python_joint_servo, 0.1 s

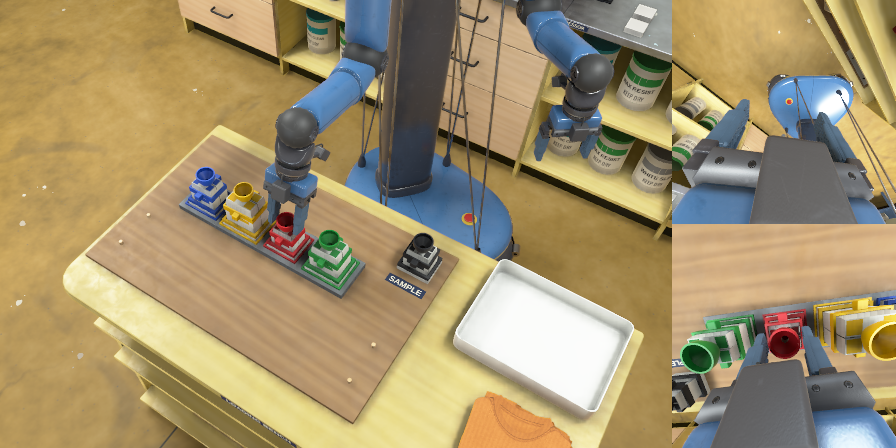R joints 41 -7 115 -1 -93 5, 353 -462 107, 19 -20 -96, -72 -69 0, 50. L joints -10 -15 124 0 -109 -1, 330 172 107, 0 0 -100, -19 -98 0, 94. Torso joints 668. Base. Camera 1173 -580 1188, -58 16 -80, 27 96 0
right.servo_j([0.720, -0.119, 2.011, -0.022, -1.616, 0.080])
right.gripper.move(0.050)
left.servo_j([-0.176, -0.264, 2.169, -0.002, -1.903, -0.018])
left.gripper.move(0.094)
torso.move(0.668)
base.move(0.000, 0.000, 0.000)

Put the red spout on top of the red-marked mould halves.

right.servo_j([0.720, -0.119, 2.011, -0.021, -1.615, 0.080])
right.gripper.move(0.054)
